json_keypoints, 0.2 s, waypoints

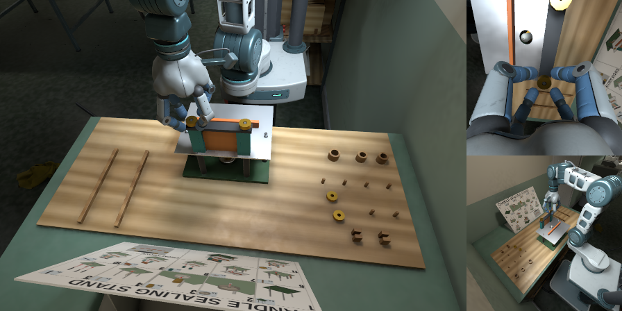R 497 -117 1084, 0 0 -100, 77 -64 0, 39, tips 0 -29 157, 29 0 157, 0 29 157, -29 0 157. Base. Camera 927 31 1500, -61 -9 -78, -7 100 -6
{"arm": {"points": [497.5, -117.0, 1203.6, 474.4, -98.1, 1083.8, 519.6, -135.5, 1083.5], "thumb": [0.0, -29.0, 157.0], "index": [28.8, 0.0, 156.8], "middle": [0.0, 28.6, 157.4], "ring": [-28.9, 0.0, 157.2]}, "base": [0.0, 0.0, 0.000]}

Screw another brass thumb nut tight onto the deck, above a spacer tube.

{"arm": {"points": [499.0, -109.8, 1235.8, 475.1, -90.4, 1115.9, 521.9, -128.7, 1115.6], "thumb": [0.0, -30.0, 157.0], "index": [29.9, 0.0, 156.8], "middle": [0.0, 29.8, 157.4], "ring": [-30.1, 0.0, 157.2]}}
